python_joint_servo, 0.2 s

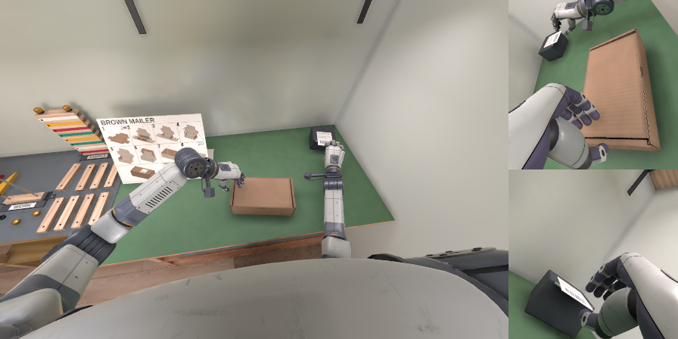R joints 5 1 24 81 -24 7 20, 616 -438 95, 75 -33 -57, 55 -17 82, 25, tips 15 27 124, 21 67 125, 4 67 126, -12 68 122, -28 70 109. L joints 36 30 -54 106 57 -67 -17, 461 21 126, 0 0 -100, -30 96 0, 34, tips 14 -22 124, 21 -72 125, 4 -71 125, -12 -72 122, -28 -74 109. Torso joints 773. Base. Head -9 54. Camera 122 -11 705, 58 -9 -81, -15 -99 0
right.servo_j([0.085, 0.019, 0.426, 1.406, -0.421, 0.128, 0.353])
right.gripper.move(0.025)
right.move_thumb(0.015, 0.027, 0.124)
right.move_index(0.021, 0.067, 0.125)
right.move_middle(0.004, 0.067, 0.126)
right.move_ring(-0.012, 0.068, 0.122)
right.move_little(-0.028, 0.070, 0.109)
left.servo_j([0.630, 0.520, -0.945, 1.855, 1.001, -1.165, -0.303])
left.gripper.move(0.034)
left.move_thumb(0.014, -0.022, 0.124)
left.move_index(0.021, -0.072, 0.125)
left.move_middle(0.004, -0.071, 0.125)
left.move_ring(-0.012, -0.072, 0.122)
left.move_little(-0.028, -0.074, 0.109)
torso.move(0.773)
base.move(0.000, 0.000, 0.000)
head.move(-0.150, 0.950)

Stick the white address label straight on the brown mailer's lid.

right.servo_j([0.159, 0.023, 0.456, 1.283, -0.429, 0.185, 0.326])
right.move_thumb(0.015, 0.026, 0.124)
right.move_ring(-0.012, 0.067, 0.122)
left.gripper.move(0.035)
left.move_thumb(0.014, -0.021, 0.124)
head.move(-0.149, 0.948)
